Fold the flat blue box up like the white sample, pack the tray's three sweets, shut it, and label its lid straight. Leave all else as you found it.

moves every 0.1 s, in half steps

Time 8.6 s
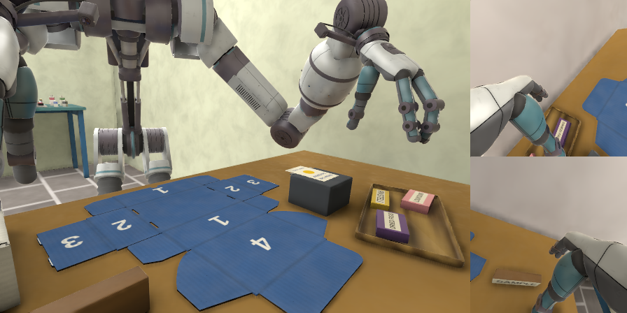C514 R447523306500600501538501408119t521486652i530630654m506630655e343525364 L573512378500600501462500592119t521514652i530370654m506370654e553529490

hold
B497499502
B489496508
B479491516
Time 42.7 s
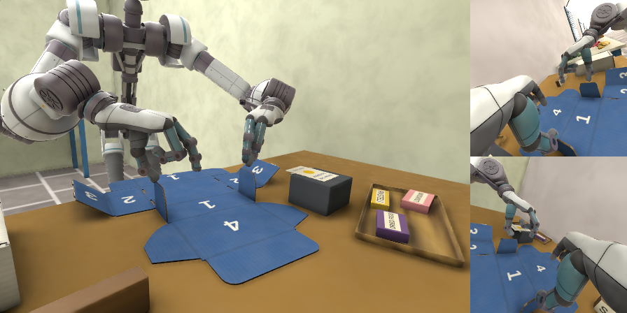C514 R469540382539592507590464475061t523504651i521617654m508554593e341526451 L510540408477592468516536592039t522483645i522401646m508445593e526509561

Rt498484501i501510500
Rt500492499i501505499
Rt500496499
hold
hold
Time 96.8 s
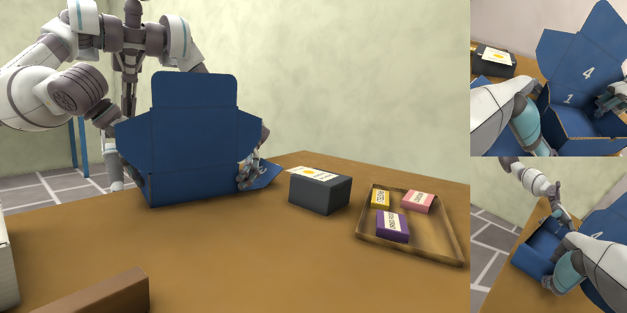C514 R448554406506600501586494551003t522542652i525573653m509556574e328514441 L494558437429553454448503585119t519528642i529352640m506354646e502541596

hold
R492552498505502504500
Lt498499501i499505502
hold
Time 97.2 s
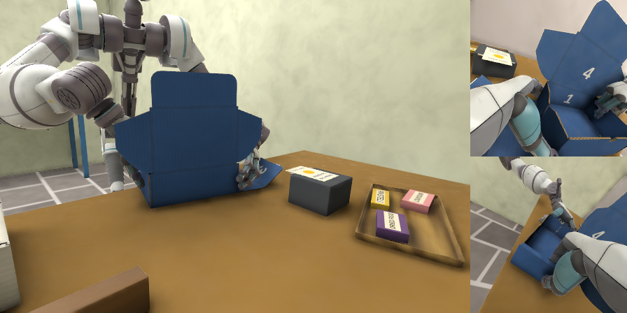C514 R448555406504600500586496550002t522542652i525572653m509556574e328512440 L494558437429553454447503585119t519529643i529352641m506355646e502541596

hold
hold
R493544497508500498500t501512497i501495498 Lt503498501i500502501m500503501
R493538497t502520493i502487495m500499506 Lt503495502i500503502
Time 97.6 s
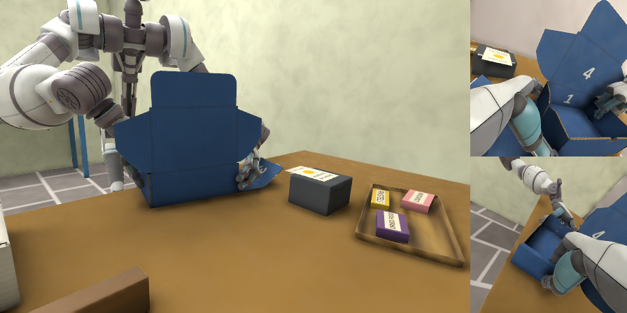C514 R448555406505600500586496551002t522542652i525571652m509556574e328512440 L494558437429553454448503585119t520529643i530352641m506355646e502541596

R493530497510500496500t502524491i503483493m500499505 Lt503491503i500505502m500505501
R494520499510502494500t502525491i502484494 Lt500491504i500506503
R494510499510502494500t502525491m500499504 Lt499493503
R494502499509502495500m500499503 Lt498494503
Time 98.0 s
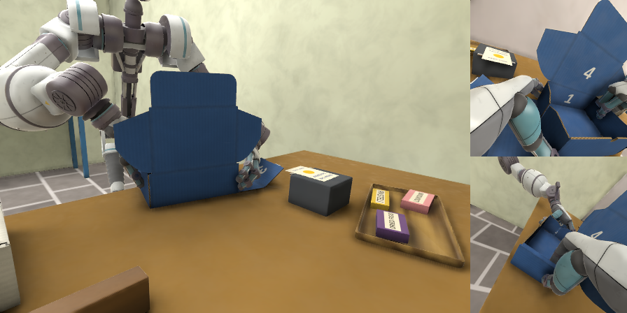C514 R448554406507600503586493550000t522543652i525567652m509557576e327513440 L494558437429553454448503585119t520528643i530353642m506357646e502541597

R497500499 Li499505502m500503501
R498500501507500496500i503486494 Li499504502
R500500500 Lt500495502m501502501
Li500503501
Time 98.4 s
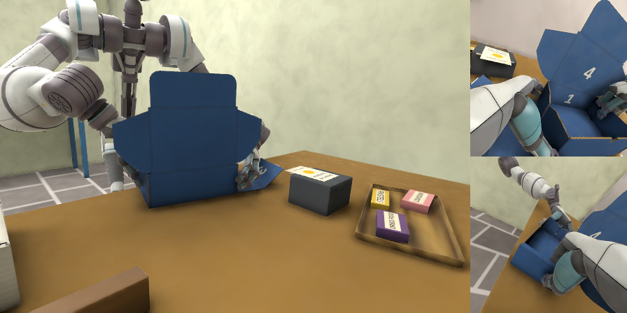C514 R447554406508600505586491550000t522542652i526567652m509557577e327513441 L494558436429553455448502585119t520528643i530353642m506357646e502541596

Lt499496502
Lt498497501i500502501m501501500
hold
Lt498497501
hold
Lt498498501
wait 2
R499500503
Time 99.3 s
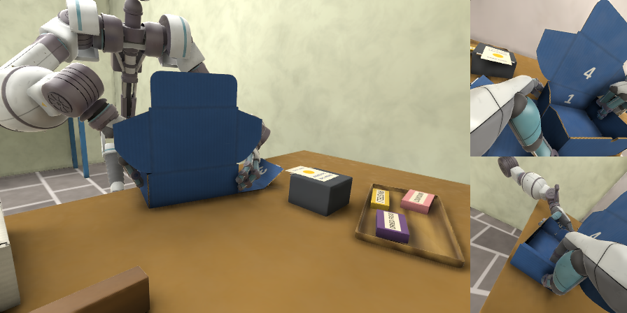C514 R447554406508600505586490550000t522542652i526567652m509557577e327513441 L494558436429553455448502585119t520528643i530352642m506356646e502541596

R498500504 L498504501
Rt503526491
L500504500
Rt503526490
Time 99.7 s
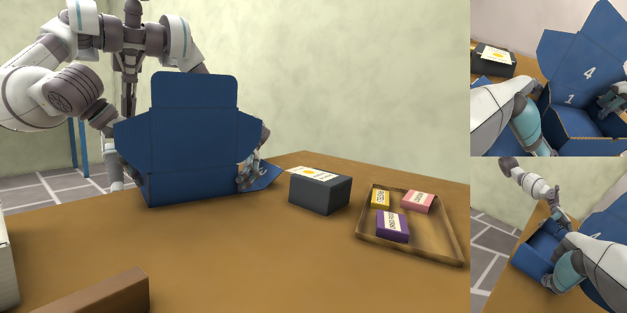C514 R447554407508600505586490550000t522543653i526567652m509557577e326513441 L494559437429553455448502585119t520528643i530352642m506357646e502541596

hold
Lt499498501i500501501
R498500501 Lt500499500i500501500m500500501
Lt500501500i500500499m500499500
Li500499499m500499499
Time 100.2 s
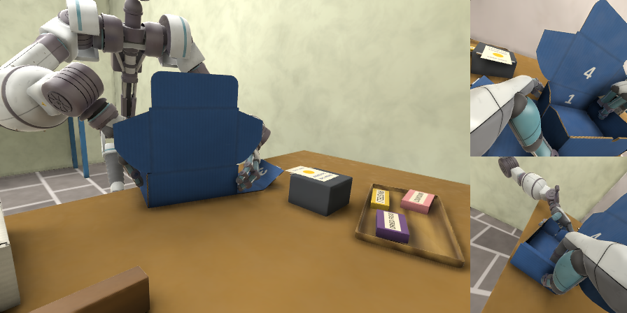C514 R447553407508600505586490550000t523543653i526567652m509557577e326513441 L494559437429553455448502585119t520529643i530352641m507356646e502541596

Lt499502499i500498499m500498498
Lt499502499m500498498
Li500499499
Lt500501499
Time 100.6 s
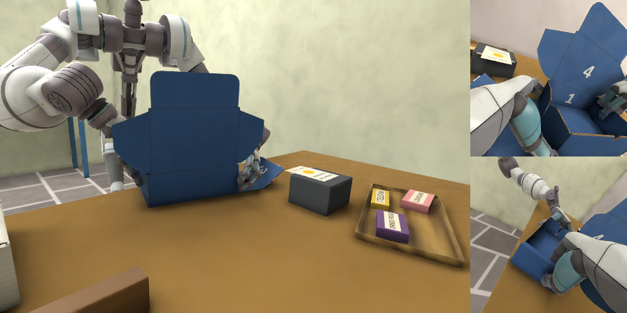C514 R447553407508600505586490550000t523543653i526567652m509557577e326513441 L494559436429553455448503585119t519531642i530349639m507354644e502541596

hold
R500500500
Li500501500
R500498500
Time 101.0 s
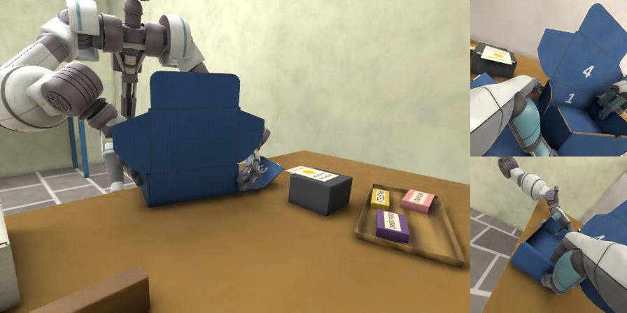C514 R447553407508600505586490550000t523543653i526567652m509557577e326513441 L494559436429553454448503585119t519531641i530349639m507354644e502541596

hold
Lt500499501
hold
Lt500499501i499501501
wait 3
Lt501498501
hold
Li500501500
hold
Li501501500
Lt500498500i501500501
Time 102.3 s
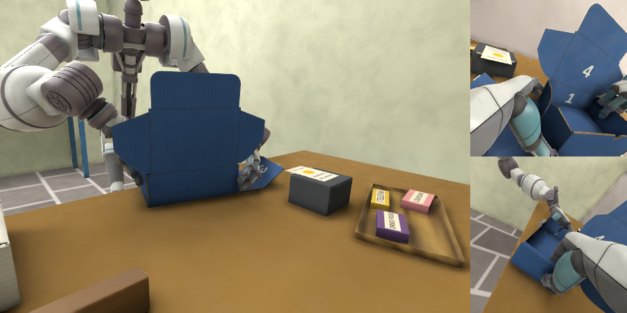C514 R447553407508600506586490550000t523543653i526567652m509557577e326513441 L494559437429553455448503585119t520531642i530350639m507354644e502541596

R501496502 L500498500
Li500501501
Lt500501500
hold
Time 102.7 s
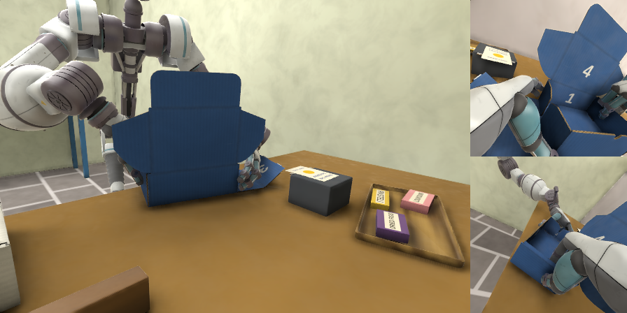C514 R447553407508599506586490550000t523543653i526567652m509557577e326513441 L494559437429553454448503585119t520530642i530349640m507354644e502541596

Lt499502500i500502501
hold
R500502500
R500508500
R500514500500500500500 Lt500500499
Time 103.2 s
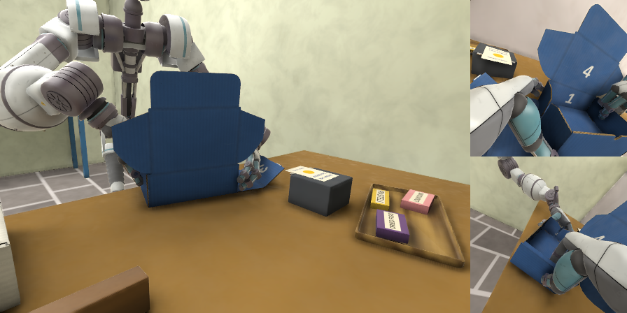C514 R447553407508599506586490550000t523543653i526567652m509557577e326513441 L494559437429553454448503585119t519531642i530350640m506354644e502541596

R502518499
R502524499499500503500
R502530499 Lt501501499
R501534497
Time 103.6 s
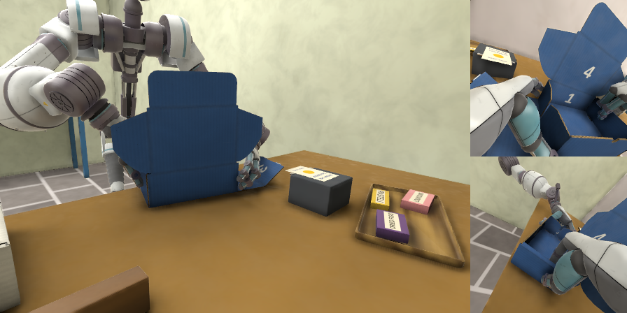C514 R447554407507600503586492550000t523543653i526567652m509557576e327513441 L494558437429553454448503585119t519529642i530350640m507354644e502541596

R501540497504500502500 Lt500503499
R501546497
R501548497504502502500
R501550497 L501504494i499503501
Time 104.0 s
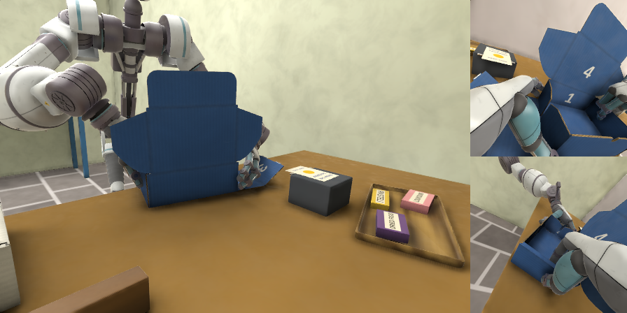C514 R447555407507600502586493550000t523543652i526567652m509557575e327513441 L494558437429553454448503585119t520532641i530349639m507354644e502541596

Lt500499500
R501548497506500501500
Li499504502
Rt501521493i501489495
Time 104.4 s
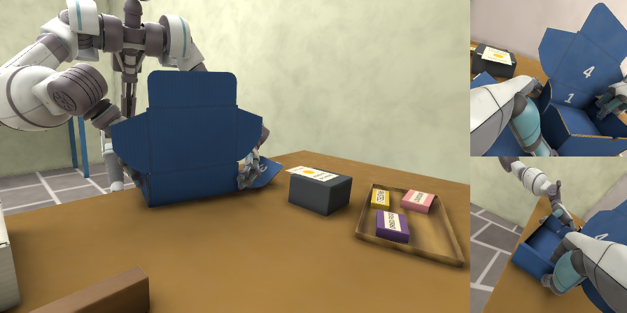C514 R447555407506600501586494550000t523543652i526567652m509557575e327513441 L494558437429553454448503585119t520529642i530349639m506354644e502541596

R501544497t500509497i500495498m500500502
R501540497t500499500i501500500m500500501 Li500504502
R499532498i500501500 Li500504502
R497524499t500501500
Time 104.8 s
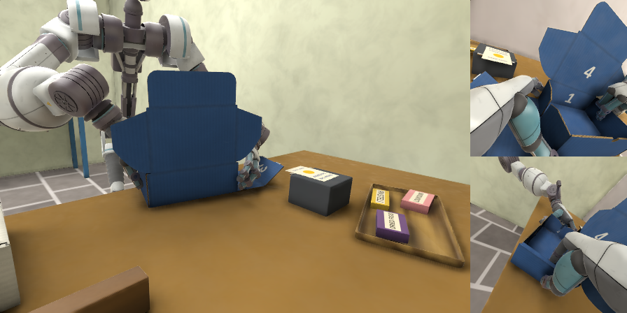C514 R448555407506600502586494550002t523539653i527567651m509557574e327514441 L494559437429553454448503585119t520529642i530350639m507354644e502541597

R496514498t500502499i500502500m500500502 Li499504502
R496506498t500499500i500504501m500499503
R497496499t500495500i499509502m500497505 Lt500502499i499502501
R496486500t499493500i498510502m500498509
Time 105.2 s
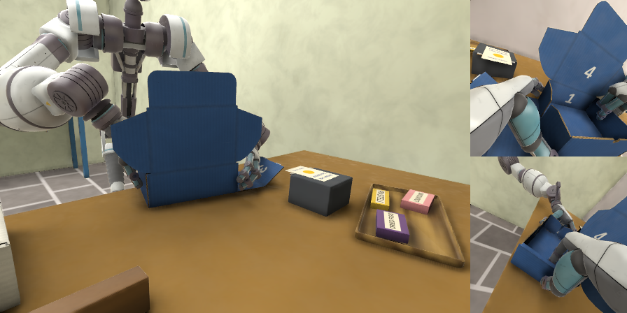C514 R447554407506600503586494550006t523537653i526572653m509555576e327514441 L494559437429553454448503585119t519529642i530351640m506354644e502541597

R497466499t499495500i498509502m499500516 Lt500503499
R497446499i498506501m500500510 Li500501500
R501436502500502500500i498504501m500500508 Lt500507496i500496497m500495496
R505438504500504500500m500500503e498474485 Lt501508490i501491492m500491492
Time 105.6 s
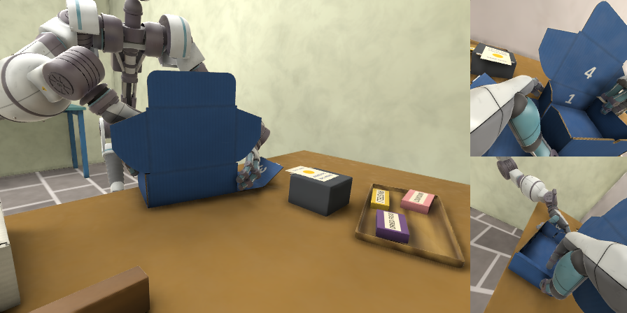C514 R447545407506600503587493549015t522532653i523582654m509554590e326511439 L494558436429553454448503585119t519534640i529351639m506353643e502541596

R509450506501512502500 Lt502508491i501489490m499489491
R514462510501520502500m500500501 Lt502506494i500493494m499490492
R519480516501528502500 Lt503506495
R525492518500534500500 Lt502504497m500497497
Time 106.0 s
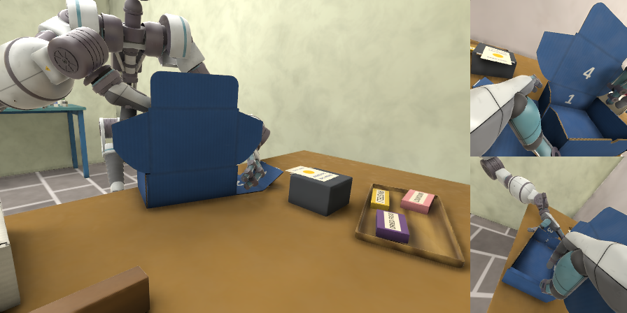C514 R449536409505600503592494538016t522532653i523583655m509554592e325508438 L494559436429553454448503585119t521543631i530341631m506340633e502541596

R526502519499538503500
R527504521499538503500
R530502522499540503500
R530504522498540501500
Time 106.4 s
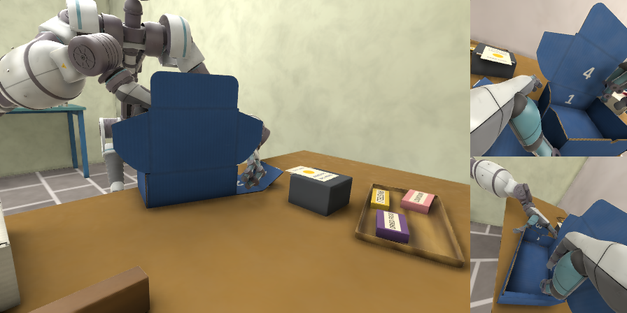C514 R455536413503600502599497511016t522532653i523583655m509554592e325510439 L494559436429553454448503585119t521544630i530340631m506339631e502541596

R528506523498540501500 L505496504500502500500
R527508521499538503500 L512490512
R523514519499532503500 L522480520500502500500
R518526515498526501500 L527474525502504499500
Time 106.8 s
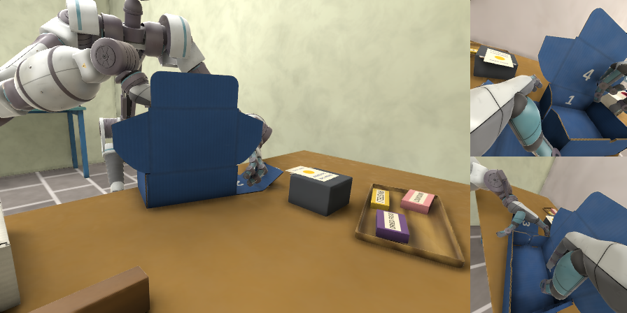C514 R461538417501600501599499484016t522532653i523583655m509554592e328514441 L496556439428553455449503586119t521544630i529340631m506339631e504539598

R514542510498518501500 L529462532503504493500
R509554506498512501500 L528454534507504489500
R504564502 L526448538508502483500
R499570503 L524446539511502479500
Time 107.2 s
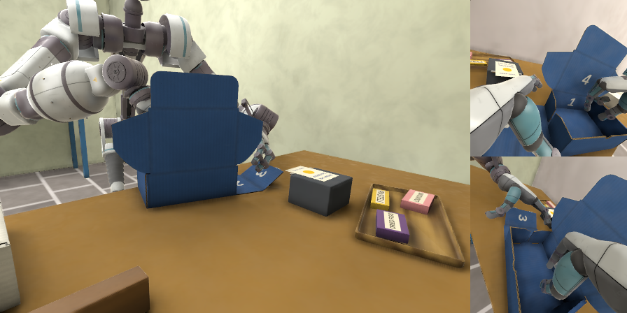C514 R463548419500600500597500475016t522532653i523583655m509554592e329519445 L502548446432560459451503587119t521544630i529340631m506339631e511533603

R500566500e491518515 L516460530508500483500
R501560502e491516512 L509478515
R500550500
R500540500
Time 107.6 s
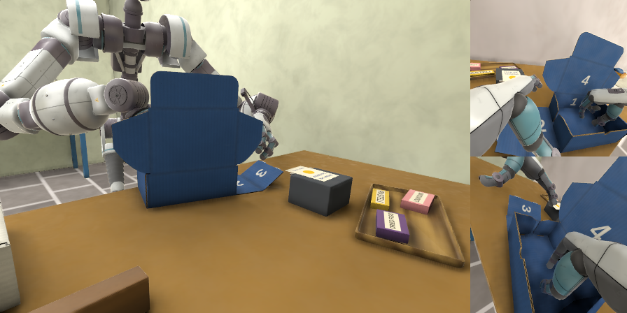C514 R462561419500600500597500475016t522532653i523583655m509554592e328523448 L505543450437567461451504587119t521544630i529340631m506339631e515529606

R500528500 L500500500
R498526501i500501500
R498528501i500502500
Rt500499501
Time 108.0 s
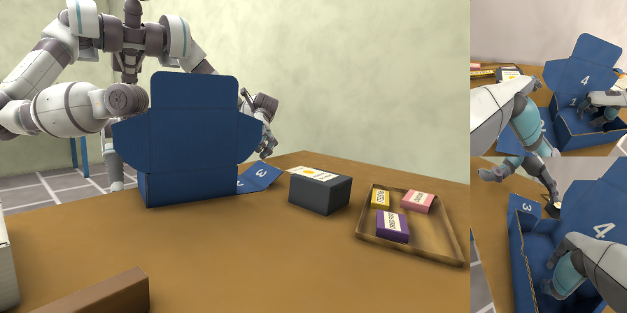C514 R463562419501600500597499475016t522532652i523582654m509554593e328523449 L505542450436567461451504587119t521544630i529340631m506339631e515529606

Rt500503500i501497500m500500499
Rt500508499i501491499m500500497
Rt501514497i502486497m500499496
Rt501513497i502488497m500500496
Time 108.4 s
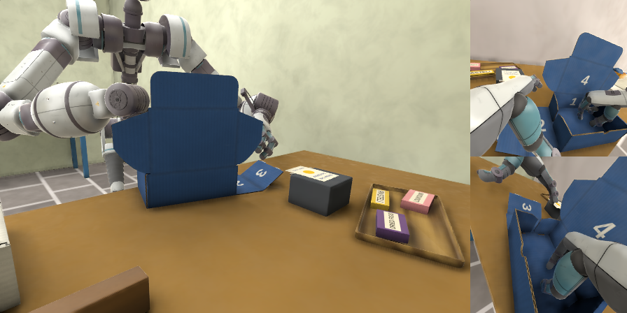C514 R463562419501600500597499475014t522533653i523581654m509554591e328523448 L505543450436567461451504587119t521544630i529340631m506339631e515529606

Rt501509499i501497499m500500496
Rt500496502i498513503m500500503 L506502494
Rt500495502m500501504
Rt500495502
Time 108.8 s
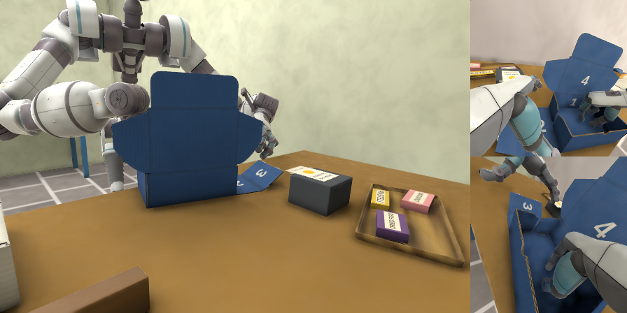C514 R462562419500600500597500475011t521535653i524577654m509554590e328523448 L505542450436567461451504587119t521544630i529340631m506339631e516529606

Rt500496501i499508501m500501503
Rt500496501i498508501
Ri498508501 Lt500500501m500501500
Lt500496505i498505506m500516507
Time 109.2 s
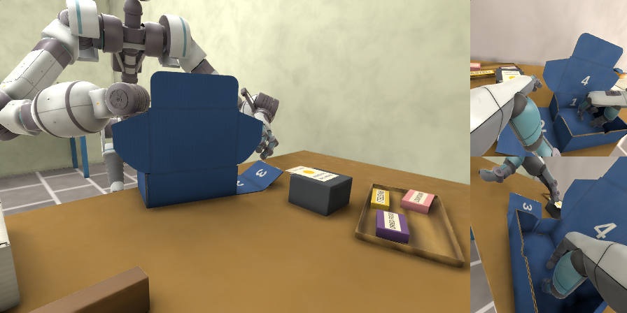C514 R463562419500600500597500475014t521534653i523581654m509555593e328523448 L505542450436567461451504587119t521544630i529340631m506340631e516529606

Rt500495502i498507502 Lt500486513i495513513m500561506
Ri499507502 Lt500477517i494526519m501592481
Lt498475516i495523515m503580458
Lt501483509m499541463
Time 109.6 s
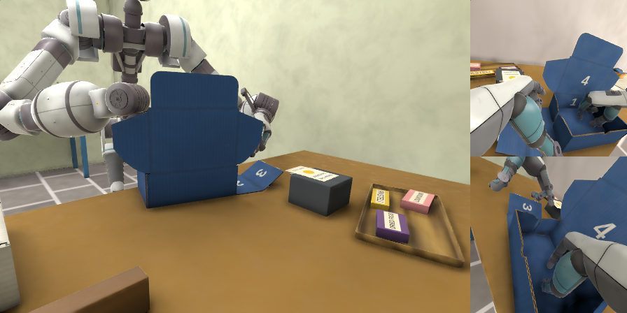C514 R463562419500600500597500475015t521534654i523583655m509555593e328523448 L505542450436567461451504587104t521522648i525363650m507432616e516529606

Li497507503m500512481
Lt501497501m501504491
Rt501494500 Lm501502494
L511502498503502498500t499492502i499504501
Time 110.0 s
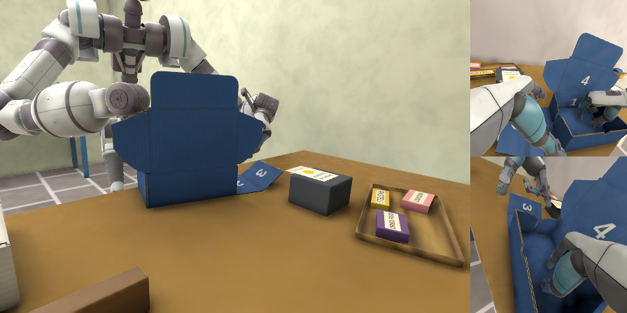C514 R463562419500600500597500475015t521533654i523583655m509555593e328523448 L505542450436567461451504587086t522514652i522370653m508445594e516529606

L534502502506502494500t500488502i499506502
L561500507507502489500t500487501i499508502
L584500514509502485500t500488500i500510501
L598498517513504483500t500490499i500511500
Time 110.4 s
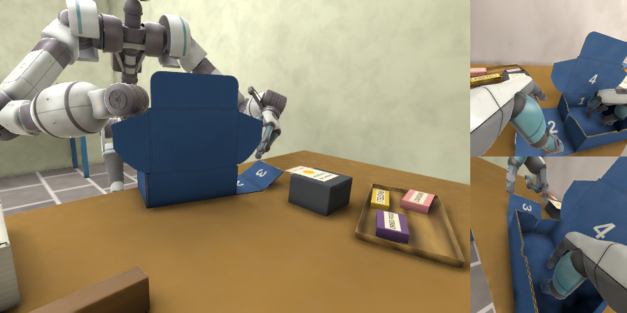C514 R463562419502600500597499475016t521533653i523583655m509555593e328523448 L516542452441573465452503588065t522499654i521380655m509446593e520524606

Ri499506500 L600500518515504482500t500491500i500510500
L594506515513504483500t500495500i500509500
L580516512511502484500i500499500
L562532509510502486500t500495500i500501500m500500499
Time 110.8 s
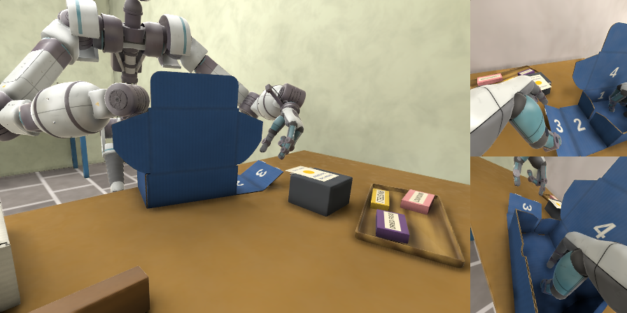C514 R463562419501600500597499475017t521533653i523584654m509555593e328523448 L535544456449582474455501589052t522491653i521391655m509446593e526516604

Rt501495502 L540548504507502489500t500499500m500500499
Ri499504501 L521562499505500492500t500499500i500503500m500500501
L503568493i500503500m500500501
L489564490499500503500i500503500
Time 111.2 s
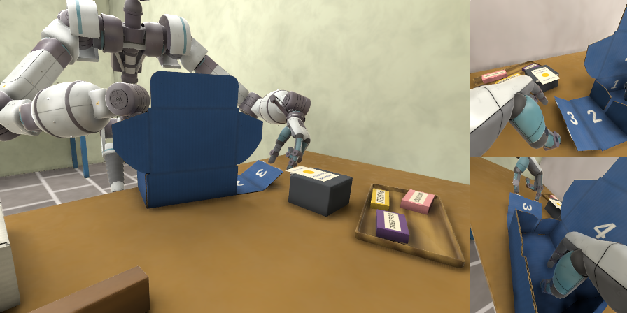C514 R463562419500600500597500475017t521533653i522585655m509555593e328523448 L540554457454585477456500590049t522489653i521392655m509446593e526518603

Ri499502501 L473552484495500515500i500503500
L463532478489500523500t500498500i500501500m500500499
Rt500494501i499502501 L456518475486500527500t500493500i500505500m500500497
Ri499502501 L454512474487500525500t500499500i500501500m500500499
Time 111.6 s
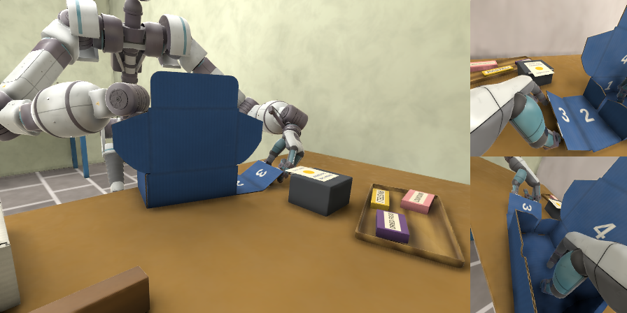C514 R463562419501600500597499475017t521533653i522585655m509555593e328523448 L533561454442577472456500590045t522486653i521395655m509446592e520525601

L455506473493500516500t500499500m500500501
Ri499502500 L459500476497500507500t500496500i500504500m500500499
L470490481497502499500t500491499i501509499m500500496
L475484487495506496500
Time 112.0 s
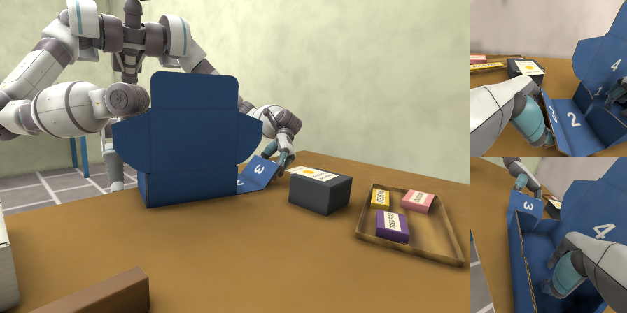C514 R463562419501600500597499475017t521532653i523584655m509555593e328523448 L524560449437571469457501590038t522481653i522400655m509446590e517528599

Rt500495501 L483472492493514488500t500502500i500501500m500500503
Ri499501500 L484466493488520481500t500503501i500500501
L485464495488526477500i500500501
Rt500496501 L484468493490528476500t500499500i500503500e517482490
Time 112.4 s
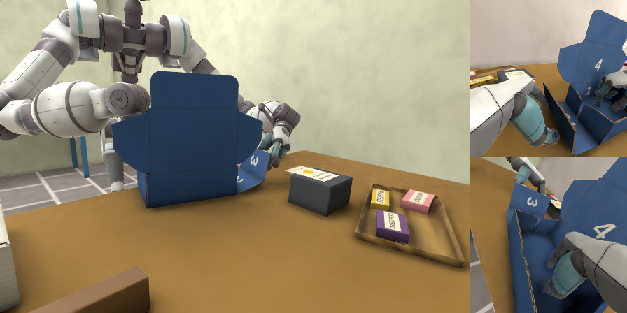C514 R463562419501600500597499475017t521532653i523584655m509555593e328523448 L521554449442576471469512594038t522481653i521401655m509446593e518527598

L485472491491530475500t500497500m500500499
L485478491491530475500t500493499i501508499m500500496
L484478489490530476500t501489499i502511499
Ri499500500 L484482489491532477500t500492499m500500496
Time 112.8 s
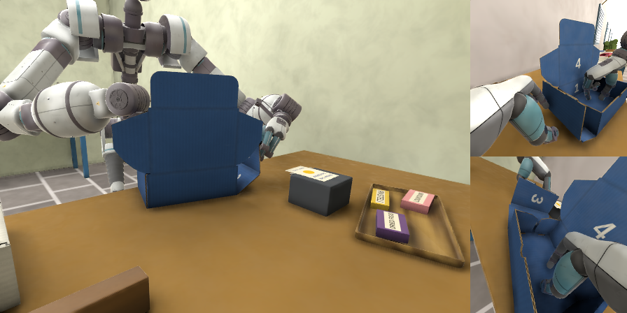C514 R463562419501600500597499475017t521532653i523584655m509555593e328523448 L518548447452584476492522597027t522474653i522408654m509446590e521523595

L483482487489532479500t500491499i501509499m500500496
L483484487488534481500t499505501i499497501m500500503
L482486485490534483500i499494501m500501504
L481486484489534486500t500506501m500501504
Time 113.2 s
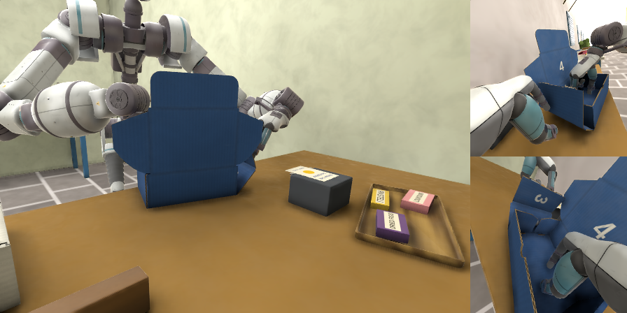C514 R463562419501600500597499475017t521532653i523584655m509555593e328523448 L515545446459589479518530594024t521474653i522412654m509446590e522522589

Rt500497501i500499500 L480488482490534487500t500501500i499494501m500499503
L480492482488536488500i499495501m500499502
L478492480486536490500
Rt500497500 L478496480486536492500
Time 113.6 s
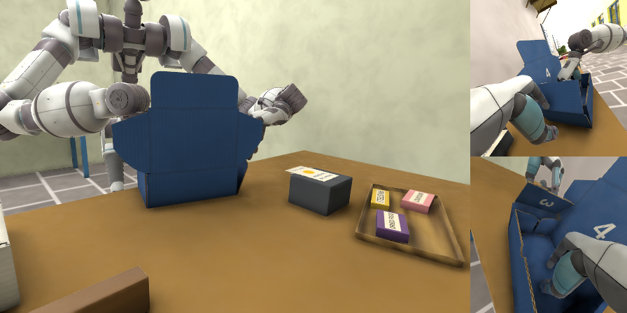C514 R463562419501600500597499475017t521532654i523584655m509555593e328523448 L511542443462591481543536583028t521475653i521407655m509446593e522522580

L477496479486536492500
Ri500498499 L476500480487536494500i500501500
L475500478487536494500
L475504478485536495500
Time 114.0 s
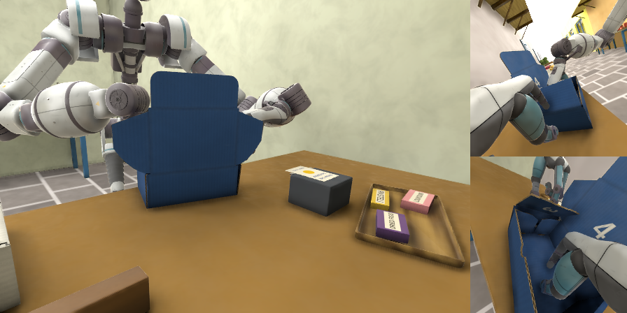C514 R463562419501600500597499475017t521532653i523584655m509555593e328523448 L505541439462590481564541565028t521475653i521407655m509446593e520521570

L471506476483536496500i500501500
L470508478485534495500i500501499
Rt500498501 L470504481487526498500
Ri500497500 L473504486490518504500t500501500
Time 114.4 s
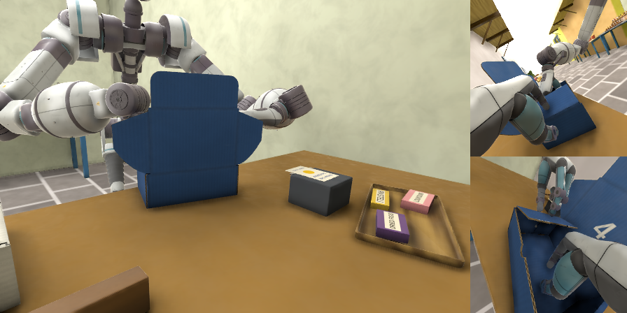C514 R463562419501600500597499475018t521532653i523584654m509555593e328523448 L499541436459589479578546543027t521475653i522410654m509446593e517521559

L478508490494508506500
Rt500498501 L481512493498502501500t500498500i500501500
L490520495503500493500
Rt500499501 L498524497506500487500t500494499i500504500m500500497e509488499
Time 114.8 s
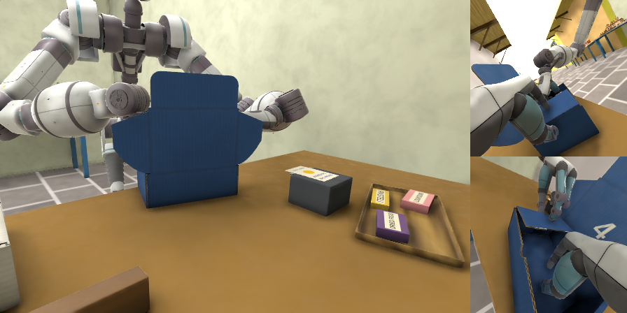C514 R463562419501600500597499475017t521532653i523584655m509555593e328523448 L495543435458588479579547539026t521474653i522410654m509446593e515523558

Ri500497500 L501526497508500486500t501491498i501509499m500501496e512486500
L503524498507500489500t500493499i501508499m500501496
Ri500497500 L504526500506500491500t500498500i500503500m500500496
L504522500505500492500t500499501i500503500m500500496
